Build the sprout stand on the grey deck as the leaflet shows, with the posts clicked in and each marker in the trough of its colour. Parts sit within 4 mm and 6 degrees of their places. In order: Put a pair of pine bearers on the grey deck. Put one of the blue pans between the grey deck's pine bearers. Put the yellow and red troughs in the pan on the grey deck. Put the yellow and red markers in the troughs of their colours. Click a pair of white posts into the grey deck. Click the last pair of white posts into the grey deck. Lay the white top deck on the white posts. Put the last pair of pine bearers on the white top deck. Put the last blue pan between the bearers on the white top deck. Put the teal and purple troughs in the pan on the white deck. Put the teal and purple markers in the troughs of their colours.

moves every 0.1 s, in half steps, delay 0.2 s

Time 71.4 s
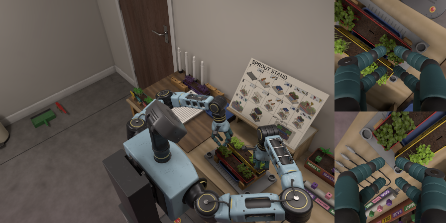C544 R573761424500600500499500600009t519487629i519512629m481513629r481488628e576705347 L538760460511597478417521552008t519512631i519487630m481488631r481512631e468727508

R424500554502412500500i500504502e498496568 L465502551516590490500t500494498i500508497m500508497r500492497
R424502554500412502500m500502501e496496568 L467510553516590492500t500502501i500498501m500499501r500501501
R424502556500412502500e492496572 L471518553514590492500t500497499i500507498m500507497r500492497
R426502556500412500500 L473524553514592494500t500501501i500499501m500500501r500500501
R426502556502412500500 L475528553514592494500t500495499i500507498m500508497r500492497e474500509
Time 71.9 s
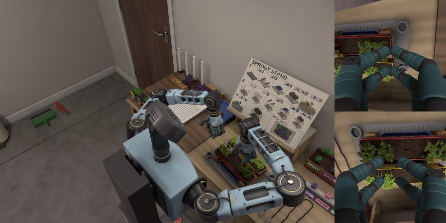C544 R559761434500600500444500583020t519482631i519518631m481518631r481482631e576704358 L531760470506598484462518591000t519508629i519493628m481492629r481507629e462727511

R426500554502410500500 L475530553514592494500t500503502i500495503m500496502r500505502e472498509
R426502554502412500500 L475530553512592496500
R424500554500412500500 L475530553510592498500
R424502554500412500500 L478530555508592500500
R426502554500412502500 L477530553506590500500
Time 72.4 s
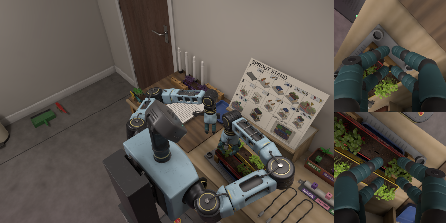C544 R543762447500600500405500532020t519482631i519518631m481518631r481482631e573705374 L526766482501599490527509596003t519510631i519491631m481490630r481509630e456727513

R427502552502414502500e464506569 L477530551506588500500
R433500548502420502500e462500563 L477528547506582500500
R445500538502434500500e465502553 L481522539506570500500
R457500529502450500500e473504539 L487516528506552500500
R474500517502470500500 L492510516504532500500
